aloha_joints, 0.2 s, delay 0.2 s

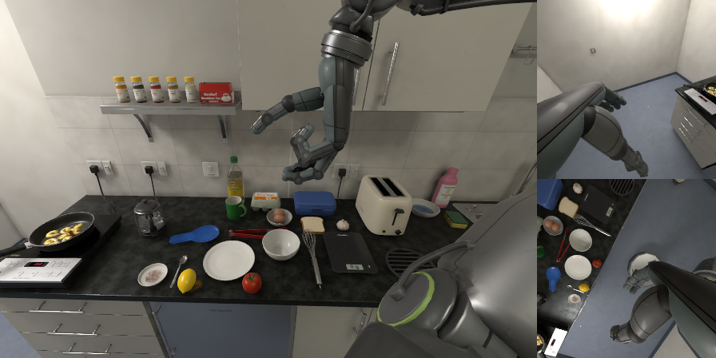R joints 30 139 130 -30 69 -5, 378 -327 1489, 64 51 -58, -47 -33 -82, 77, tips 18 8 148, 28 103 149, 7 103 149, -12 48 79, -25 46 71. L joints 33 128 134 100 -71 105, 436 415 1477, 29 -25 -92, -68 -73 -1, 114, tips 18 13 147, 25 -124 148, 5 -124 149, -15 -125 145, -33 -123 122. Torso joints 874. Camera 118 -62 1631, 64 -61 -47, -69 -73 0
[0.570, 2.239, 2.345, 1.738, -1.231, 1.827, 1.00, 0.018, 0.013, 0.147, 0.025, -0.124, 0.148, 0.005, -0.124, 0.149, -0.015, -0.125, 0.145, -0.033, -0.123, 0.122, 0.525, 2.418, 2.262, -0.531, 1.197, -0.079, 0.67, 0.018, 0.008, 0.148, 0.028, 0.103, 0.149, 0.007, 0.103, 0.149, -0.012, 0.048, 0.079, -0.025, 0.046, 0.071, 0.874]

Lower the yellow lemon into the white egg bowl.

[0.575, 2.236, 2.345, 1.740, -1.236, 1.826, 1.00, 0.018, 0.013, 0.147, 0.025, -0.124, 0.148, 0.005, -0.124, 0.149, -0.015, -0.125, 0.145, -0.033, -0.123, 0.122, 0.262, 2.364, 2.245, -0.376, 0.908, -0.087, 0.67, 0.018, 0.008, 0.148, 0.028, 0.103, 0.149, 0.007, 0.103, 0.149, -0.012, 0.048, 0.079, -0.025, 0.046, 0.071, 0.874]
